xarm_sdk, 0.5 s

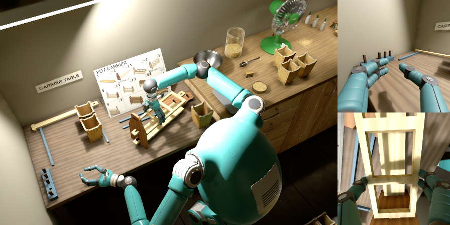R 487 68 125, 1 -3 -100, -99 -11 0, 106, tips 0 -64 145, 12 59 147, -12 59 147. L 478 532 77, 85 52 -1, 52 -85 -2, 22, tips 0 20 145, 12 -19 147, -12 -19 147. Base. Camera -416 754 1443, 49 -44 -75, -68 -73 -2
right.set_servo_cartesian([486.7, 68.1, 124.5, -179.8, -1.8, -83.9])
right.set_gripper_position(711)
right.move_thumb(0.0, -63.8, 145.3)
right.move_index(11.5, 58.9, 146.9)
right.move_middle(-11.5, 58.6, 146.7)
left.set_servo_cartesian([478.3, 531.7, 77.0, -107.1, -88.9, -41.3])
left.set_gripper_position(149)
left.move_thumb(0.0, 19.9, 145.3)
left.move_index(11.5, -19.2, 147.0)
left.move_middle(-11.5, -19.4, 146.8)
base.move(0.0, 0.0, 0.0)

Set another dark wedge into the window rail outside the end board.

right.set_servo_cartesian([486.6, 68.1, 125.2, -179.8, -1.9, -83.9])
right.set_gripper_position(610)
right.move_thumb(0.0, -27.3, 144.8)
right.move_index(11.5, 29.9, 146.9)
right.move_middle(-11.5, 28.2, 146.7)
left.set_servo_cartesian([493.5, 609.8, 67.9, -184.7, -83.2, 66.0])
left.set_gripper_position(150)
left.move_index(11.5, -18.6, 146.6)
left.move_middle(-11.5, -19.5, 146.8)
base.move(0.1, 0.2, 0.0)
